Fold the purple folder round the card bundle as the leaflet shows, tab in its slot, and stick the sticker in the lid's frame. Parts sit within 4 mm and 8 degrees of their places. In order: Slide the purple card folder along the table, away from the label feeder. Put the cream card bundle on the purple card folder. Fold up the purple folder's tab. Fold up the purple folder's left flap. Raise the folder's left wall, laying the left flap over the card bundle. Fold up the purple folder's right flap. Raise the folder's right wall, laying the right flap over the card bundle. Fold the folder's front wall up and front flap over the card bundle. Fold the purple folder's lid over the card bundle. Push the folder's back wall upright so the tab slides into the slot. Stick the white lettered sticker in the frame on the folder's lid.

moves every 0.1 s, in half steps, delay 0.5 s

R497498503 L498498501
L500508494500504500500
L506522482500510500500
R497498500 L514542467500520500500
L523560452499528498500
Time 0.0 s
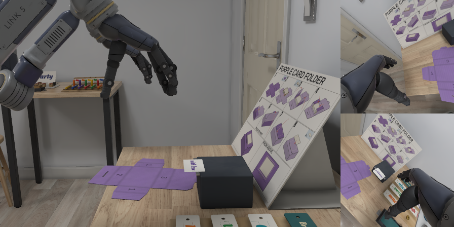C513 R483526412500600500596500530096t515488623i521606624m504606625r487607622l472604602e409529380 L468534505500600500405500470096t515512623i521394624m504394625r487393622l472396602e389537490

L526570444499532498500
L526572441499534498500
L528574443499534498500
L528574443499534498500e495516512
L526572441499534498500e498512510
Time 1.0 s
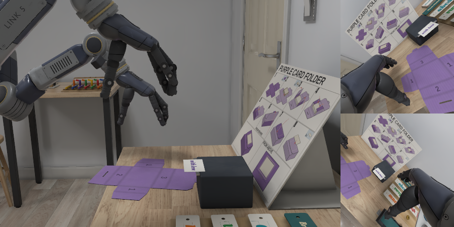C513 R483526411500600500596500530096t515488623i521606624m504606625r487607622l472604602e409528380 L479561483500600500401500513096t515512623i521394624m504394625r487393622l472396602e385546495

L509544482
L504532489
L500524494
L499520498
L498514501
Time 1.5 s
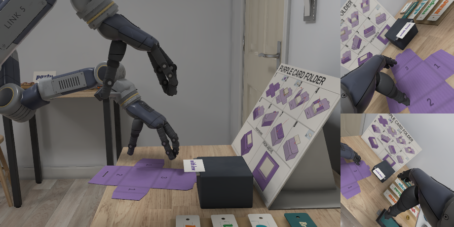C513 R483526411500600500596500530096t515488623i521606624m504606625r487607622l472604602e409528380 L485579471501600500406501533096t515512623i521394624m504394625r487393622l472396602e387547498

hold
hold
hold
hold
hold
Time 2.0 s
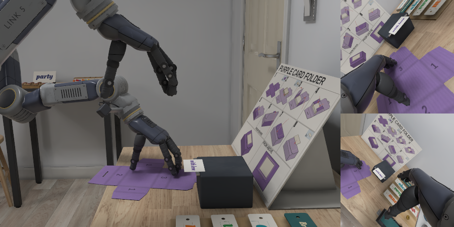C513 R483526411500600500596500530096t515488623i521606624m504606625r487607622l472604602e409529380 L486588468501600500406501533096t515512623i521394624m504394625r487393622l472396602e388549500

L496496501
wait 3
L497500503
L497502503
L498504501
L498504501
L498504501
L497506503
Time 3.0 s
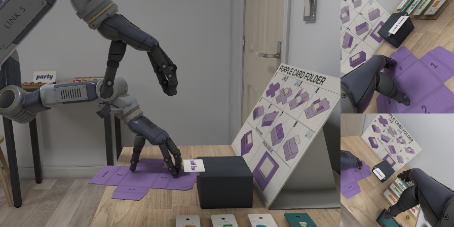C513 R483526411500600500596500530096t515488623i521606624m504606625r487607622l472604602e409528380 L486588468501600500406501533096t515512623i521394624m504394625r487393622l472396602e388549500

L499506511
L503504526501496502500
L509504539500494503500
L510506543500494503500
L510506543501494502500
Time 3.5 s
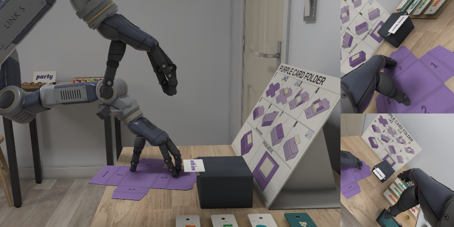C513 R483526411500600500596500530096t515488623i521606624m504606625r487607622l472604602e409528380 L486588468502600499406502533096t515512623i521394624m504394625r487393622l472396602e388549500

L510506543501492502500m498501501
L515508542501492502500
L518508540501492502500
L521508540500492503500
L522508539500490503500
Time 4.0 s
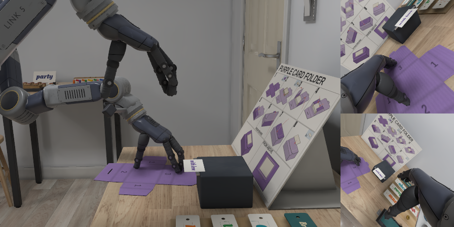C513 R483526411500600500596500530096t515488623i521606624m504606625r487607622l472604602e409529380 L489588475502600499405502530096t515512623i521394624m505393625r487393622l472396602e389550502

L524508538500490503500m498501501
L525508536503490503500
L524508535503492503500
L521508532500492503500m497501500
L513508525500494503500t499500500
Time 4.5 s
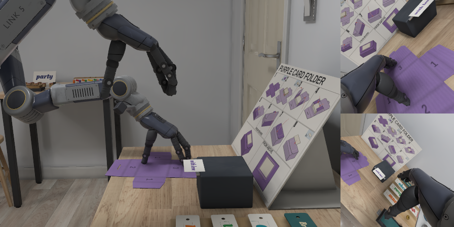C513 R483526411500600500596500530096t515488623i521606624m504606625r487607622l472604602e409529380 L494588485502600499403502523096t515512623i521394624m505393625r487393622l472396602e392550504

L504508515
Lm498501501
hold
Lm499501501
L495492507
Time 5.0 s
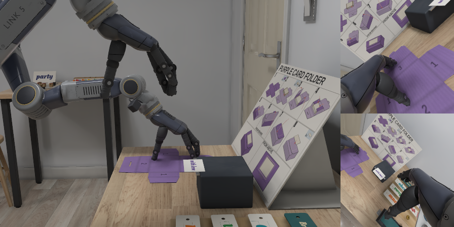C513 R483526411500600500596500530096t515488623i521606624m504606625r487607622l472604602e409529380 L501588493502600499401503516096t515513623i521394624m504394625r487393622l472396602e397548507

L495468510t500499500
L490444516
L483436527501502502500m501499499
L474450553503508500500
L466472581503512500500e495514512
L462490598503514503500m501500500e495520519
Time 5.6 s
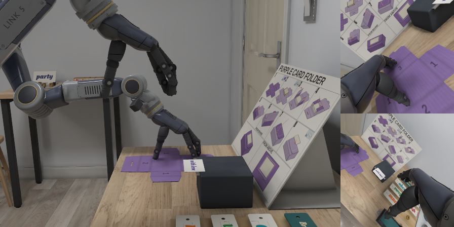C513 R483526411500600500596500530096t515488623i521606624m504606625r487607622l472604602e409529380 L501588494502600499401502516096t515513623i521394624m503394626r487393622l472396602e398547507

L460496602504516502500e499522527
L459498603504516502500
L459496600504514502500
L459498600504514502500
L460498602504516502500
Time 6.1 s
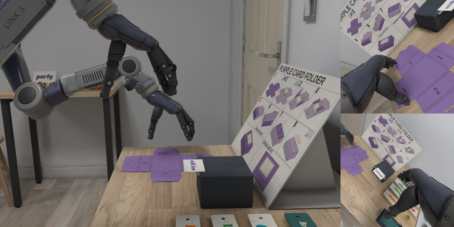C513 R483526411500600500596500530096t515488623i521606624m504606625r487607622l472604602e409529380 L495575508501600501402501522096t515512623i521394624m503394625r487393622l472396602e397550509

L460498602504516502500e520504536
L460498602504514502500e521500534
L459496600504514502500
L457496601505516503500
L459498600504516502500
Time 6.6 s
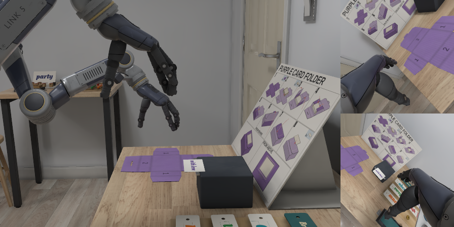C513 R483526411500600500596500530096t515488623i521606624m504606625r487607622l472604602e409529380 L485575536501600505407499536096t515512623i521394624m504394625r487393622l472396602e398555519

L459498600504514502500
L460496602504514502500e528486555
L460496602504516502500e529482556
L462498595504514502500
L464498585504512502500
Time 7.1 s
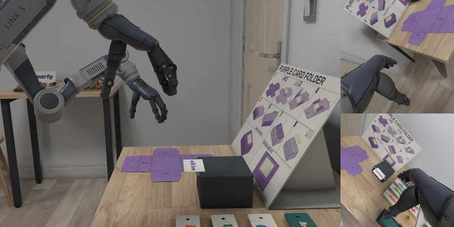C513 R483526411500600500596500530096t515488623i521606624m504606625r487607622l472604602e409529380 L475574561500600509412496548096t515512623i521394624m504394625r487393622l472396602e402556528

L473498564501510502500
L483498538501506502500
L491498518
hold
hold
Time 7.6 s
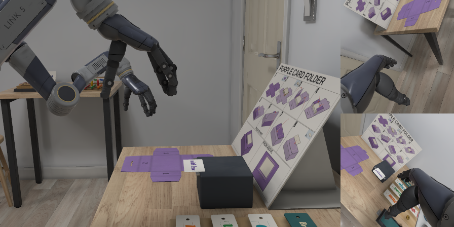C513 R483526411500600500596500530096t515488623i521606624m504606625r487607622l472604602e408529380 L465574588501599512420493559096t515512623i521394624m504394625r487393622l472396602e408553543

hold
hold
hold
hold
L498500501
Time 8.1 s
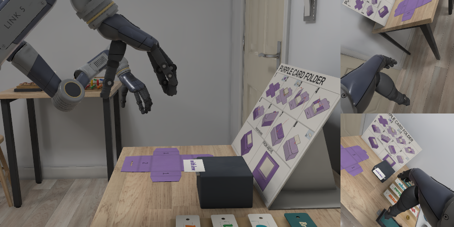C513 R483526411500600500596500530096t515488623i521606624m504606625r487607622l472604602e408529380 L461573597500599513423492563096t515512623i521394624m504394625r487393622l472396602e410551551

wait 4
L497500500 B501496500
B504487500
B507475500
B510463500
B513453500
B515445500
B516441500
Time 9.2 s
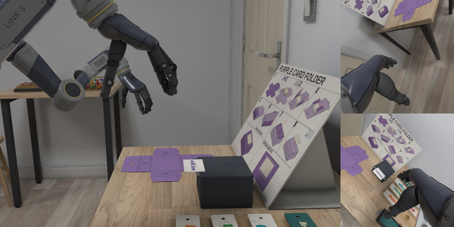C513 R484526411500600500596500530096t515488623i521606624m504606625r487607622l472604602e409529380 L461574597500599513423492563096t515512623i521394624m504394625r487393622l472396602e410551550

B516441500
B516443500
B515448499
B512455499
B509465500
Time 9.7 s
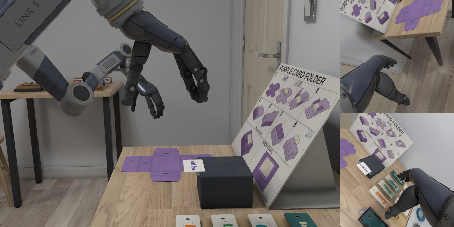C513 R497526390500600500596500530096t515488623i521606624m504606625r487607622l472604602e421529362 L475574575500599513423492563096t515512623i521394624m504394625r487393622l472396602e422552531

B506477501
B503489500
hold
hold
hold
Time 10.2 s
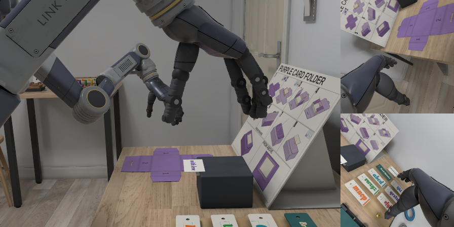C513 R514527363499600500596500529096t515488623i521606624m504606625r487607622l472604602e439529333 L492574549500599514423491563096t515512623i521394624m504394625r487393622l472396602e440552503

hold
R500500497 L500498497
hold
hold
hold
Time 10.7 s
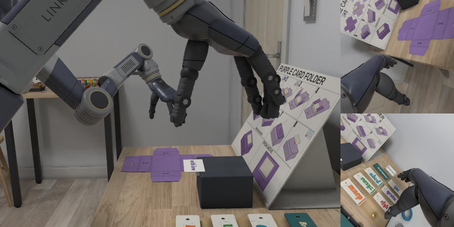C513 R515526362500600500596500530096t515488623i521606624m504606625r487607622l472604602e440528330 L492574548500599513423492563096t515512623i521394624m504394625r487393622l472396602e442552500

hold
hold
hold
hold
hold
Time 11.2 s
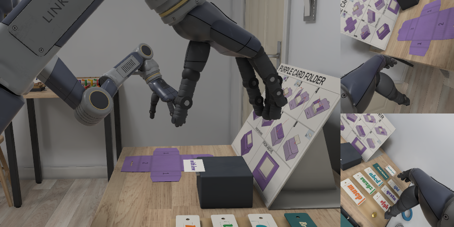C513 R515526361500600500596500529096t515488623i521606624m504606625r487607622l472604602e440528330 L493574547500599514423492563096t515512623i521394624m504394625r487393622l472396602e442552500

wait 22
Li498500500m500512501r500507501l500501501
Li496500500m500543488r500533498l502518507
Li495500499m501558464r502561474l505549500
Lm502541455r502553453l507561474
Lm502517468r504527453l505541452
Lm501504487l503514463
Lm500502493r500501492l500500482
Lr500500498
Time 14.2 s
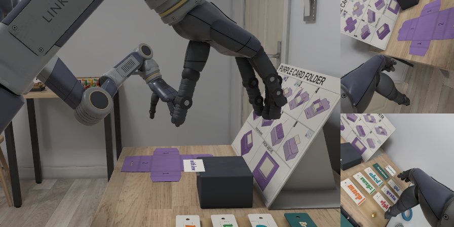C513 R515526361500600500596500529096t515488623i521606624m504606625r487607622l472604602e440528330 L493574547500599514423492563086t515512623i518395624m504427619r487418621l473409608e442552500

Lm500500497r500500498l500499497
Lr500500498
R503502503t500506501i500494501m500493500r500493500l500495503 Lt500488501i499514502r500500497
R519512510500502500500t500512501i500488501m500488500r500488500l500491505 Lt500484500i499519496
R541524518500506500500t500512501i500487501m500488500r500488500l501491504 Lt500484495i500517493
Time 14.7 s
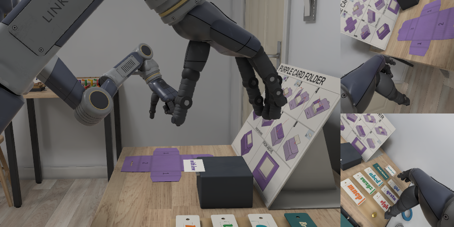C513 R515526361500600500596500529096t515488623i521606624m504606625r487607622l472604602e440528330 L493574547500599514423492563071t515512623i516394623m506457575r490460569l478462561e442552500

R565536524499508498500t500504501i500499500m500499500r500495500l501496502 Lt500487488i501514483
R580544530500510497500t500516501i500493501m500497500r500496500l500497501 Lt501489485i502511488
R585548533500512497500t500502500i500499500m500499500r500497500e548504525 Lt501489488i501510492
R587548532500512497500t500512500i500493500m500495500l500498501 Lt501487494i501510499
R585546530500512497500t501524497i500487499m500491499 Li501512500
R585548533500512497500t500496499i500502499m500499500 Lt501490499i501511500
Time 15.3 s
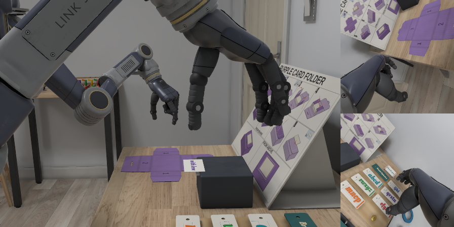C513 R520529363499600500596500527080t515499624i521594626m504595625r488595622l472596607e443529332 L493574547500599514423492563046t515496622i515414620m506457574r490460566l478461560e442552500

R587548532500512497500i500506499m500501500 Li501505500
R587550532500512497500i500507500e552494540 Lt501495500i501503500
R583552530499512496500e550492541 Lt500498500i500502499
R575556523497510497500 Lt500499498i501508496m500500498r500499499l501500499
R561564517500506497500 Lt500498500i500501500m500499500r500499500l501500500
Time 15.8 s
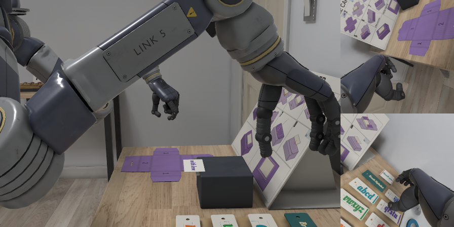C513 R543542371500600501598500518056t515516625i521585626m504590625r488591622l472593608e456531339 L493574547500599514423492563017t517477607i517433608m506457574r490460566l478461560e442552500

R546564511 Lt501496498i501503499m500500499r500500499l500500499
R529556504 Lt500500501i499497502m500500501r500500501l500500501
R517540501 Lt500500501
R507520502
Lt500499500
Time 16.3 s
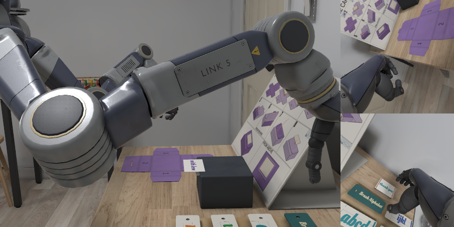C513 R568559379501600500600499507072t515504624i521590626m504591625r488591622l472593608e471530352 L493574547500599514423492563005t517469605i519443606m506457573r490460565l479461559e442552500

hold
hold
hold
hold
R496496501
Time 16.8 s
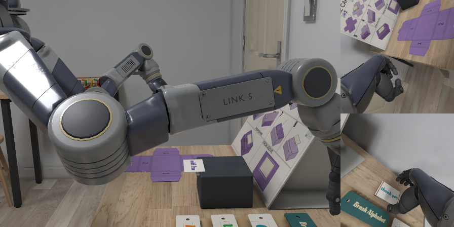C513 R574570380501600501600499506072t515504624i521590626m504591625r488591622l472593608e473533356 L493574547500599514423492563004t518467607i518440608m506457574r490460566l479461560e442552500

hold
R496496501
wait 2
R505524503
R514550504497502500500
R515560503e510506521
R513556502
R507546502
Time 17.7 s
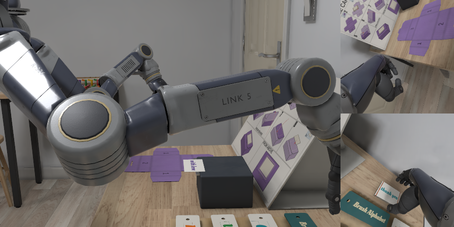C513 R574570380502600501600498506072t515504624i521590626m504591625r488591622l472593608e473533356 L493574547500599514423492563004t518467606i518440608m506456574r490460566l479461560e442552500

R501536502
R498520501
hold
hold
hold
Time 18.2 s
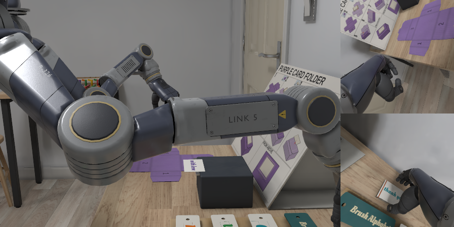C513 R578582381501600500600499505072t515504624i521590626m504591625r488591622l472593608e475535360 L493574547500599514423492563004t518467606i518440608m506456574r490460566l479461560e442551500

Rt500509500i500493500m500492500r500492500l500492501
Rt500513500i500489500m500488500r500488500l500488501
Rt500512500i500489500m500488500r500488500l500487500
Rt500499500i500501500m500501500r500496500l500497500
Rt500509500i500499500m500501500r500499500
Rt501519498i500495499m500499499r500499500
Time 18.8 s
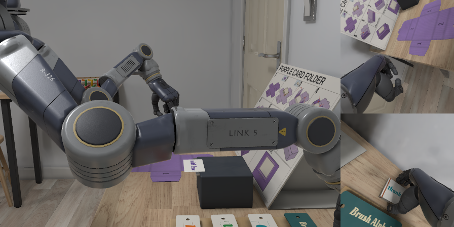C513 R578587381502600500600498505071t515504624i521590626m504590625r488591622l472592608e474536362 L493574547500599514423492563004t518467606i518440608m506456574r490460566l479461560e442552500

Rt501523497i500490499m500495499r500497499
Rt500520497i500489499
Rt500521497i500486499m500491499l500497500
hold
R496486501m500492499l500498500
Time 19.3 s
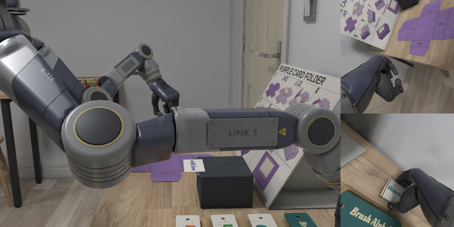C513 R578587381502600500600498505058t515510625i521583626m504583625r487581622l472581609e474536362 L493574547500599514423492563004t518467606i518440608m506456574r490460566l479461560e442552500

R493466501t500522496
R486448499
R475440498500502500500
R462434498
R448428497e476494462
R432432497500502500500e467498457
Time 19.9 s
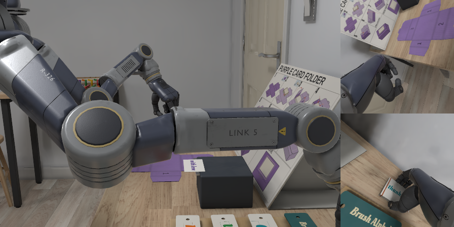C513 R578586381502600500600498505055t516512625i521582625m504582625r487582621l472578609e474536361 L493574547500599514423492563004t518467606i518440608m506456574r490460566l479461560e442552500

R418444501e459508461
R406462506
R399478507
R396486510500502503500
R395490515e443530485
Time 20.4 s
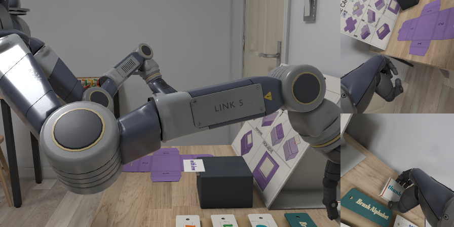C513 R570570380502600499600498504055t516512625i521582625m504582625r487582621l472578609e470535354 L493574547500599513423492563004t518467606i518440608m506456574r490460566l479461560e442552500

R398492528e450526490
R404494544e462526501
R414496562501500502500e481524511
R429498578e503516519
R444500589500500503500t499522497m501493499r501496500e526510525
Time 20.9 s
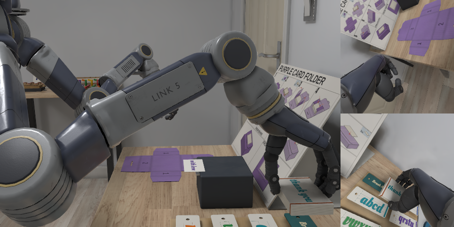C513 R546561381503600499600497503055t516512625i521582625m504582625r487582621l472578609e455542346 L493574547500599513423492563004t518467606i518440608m506456574r490460566l479461560e442552500

R457502599e545504532
R466504602e556500542
R469504602e561498548
R469502602e563496557
R470502601500502500500e564494564
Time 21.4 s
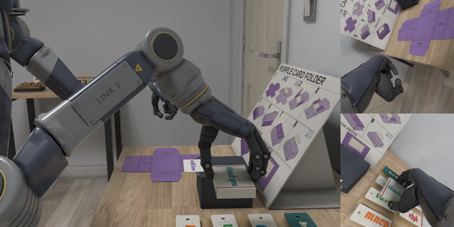C513 R521559397503600500600497502055t516512625i521582625m504582625r487581621l472578609e448549348 L493574547500599514423492563004t518467606i518440608m506456574r490460566l479461560e442551500

R470502601e561494572
R470502601e556492576
R470502601e550490581
R469504600e544488586
R469502600e536488590
